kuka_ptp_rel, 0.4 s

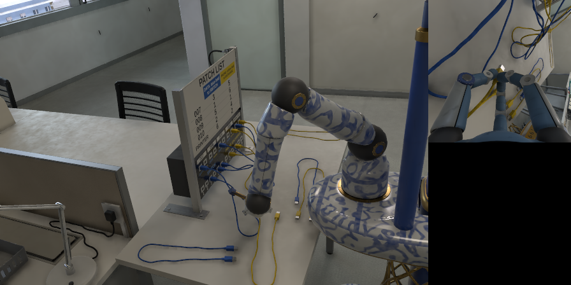R joints -45 44 -1 123 121 -56 45, 403 79 74, 30 -71 -64, -68 -63 38, 4, tips 0 -12 146, 2 2 141, -12 10 146. Torso joints 563. Base. Camera -5 1121 938, 41 -78 -47, -91 -40 -12

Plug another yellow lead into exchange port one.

PTP_REL {A1 9.50, A2 -14.85, A3 -4.42, A4 12.03, A5 -13.30, A6 13.04, A7 -9.01}
GRIP(0.0)
